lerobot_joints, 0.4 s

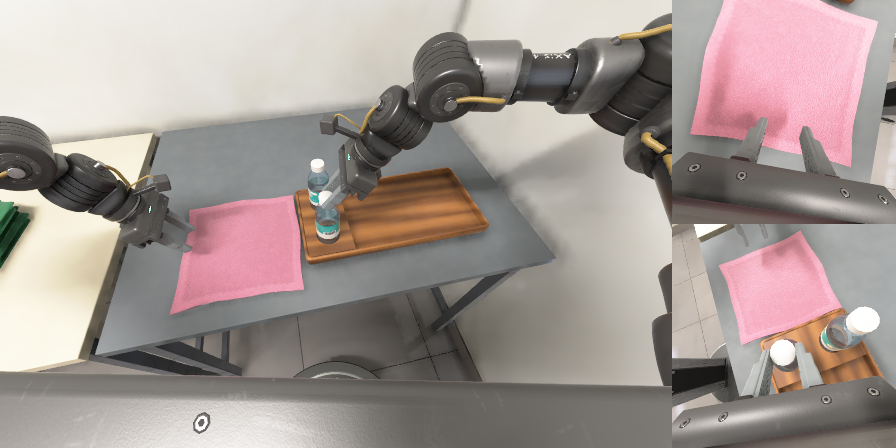R joints 100 20 -97 108 -50 9 -90, 479 23 171, -3 55 -84, 100 5 0, 31. L joints 109 68 -123 120 -52 9 -117, 434 350 75, 9 -38 -92, -98 -21 0, 44. Torso joints 686. Base. Camera 123 2 572, 58 1 -81, 2 -100 0
{"right_j1.pos": 100.3, "right_j2.pos": 20.2, "right_j3.pos": -97.4, "right_j4.pos": 108.2, "right_j5.pos": -49.9, "right_j6.pos": 9.4, "right_j7.pos": -89.8, "right_grip.pos": 28, "left_j1.pos": 109.0, "left_j2.pos": 67.6, "left_j3.pos": -123.4, "left_j4.pos": 119.6, "left_j5.pos": -52.4, "left_j6.pos": 8.9, "left_j7.pos": -116.6, "left_grip.pos": 40, "t1.pos": 686.0, "forward.pos": 0.0, "left.pos": 0.0, "turn_left.pos": 0.0}

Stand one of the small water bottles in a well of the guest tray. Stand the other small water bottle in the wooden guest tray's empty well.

{"right_j1.pos": 100.2, "right_j2.pos": 20.1, "right_j3.pos": -97.4, "right_j4.pos": 108.1, "right_j5.pos": -49.9, "right_j6.pos": 9.4, "right_j7.pos": -89.9, "right_grip.pos": 40, "left_j1.pos": 109.0, "left_j2.pos": 67.6, "left_j3.pos": -123.4, "left_j4.pos": 119.6, "left_j5.pos": -52.4, "left_j6.pos": 8.9, "left_j7.pos": -116.7, "left_grip.pos": 40, "t1.pos": 686.0, "forward.pos": 0.0, "left.pos": 0.0, "turn_left.pos": 0.0}
